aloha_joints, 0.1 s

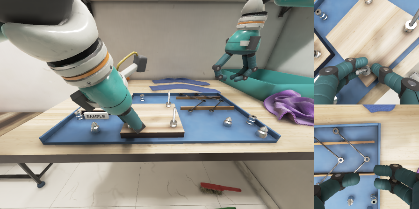R joints 78 61 -42 93 -105 99 -47, 558 -257 104, 8 1 -100, 2 -100 -1, 20, tips 0 -19 128, 12 18 129, -12 18 129. L joints 76 47 -66 138 -142 95 -41, 403 57 49, 48 -16 -87, -70 -67 -26, 12, tips 0 17 145, 12 -6 144, -12 -19 147. Torso joints 421. Base. Head -1 28. Camera 193 -1 202, 89 -1 -46, -1 -100 0
[1.322, 0.824, -1.152, 2.408, -2.472, 1.659, -0.714, 0.10, 0.000, 0.017, 0.145, 0.012, -0.006, 0.144, -0.012, -0.019, 0.147, 1.362, 1.058, -0.733, 1.627, -1.824, 1.726, -0.814, 0.16, 0.000, -0.019, 0.128, 0.012, 0.018, 0.129, -0.012, 0.018, 0.129, 0.421, 0.000, 0.000, 0.000, -0.013, 0.481]

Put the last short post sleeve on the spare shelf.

[1.348, 0.824, -1.126, 2.422, -2.430, 1.684, -0.708, 0.24, 0.000, 0.025, 0.146, 0.012, -0.020, 0.146, -0.012, -0.022, 0.147, 1.367, 1.004, -0.773, 1.527, -1.821, 1.738, -0.849, 0.18, 0.000, -0.021, 0.130, 0.012, 0.020, 0.131, -0.012, 0.020, 0.131, 0.421, 0.000, 0.000, 0.000, -0.012, 0.479]
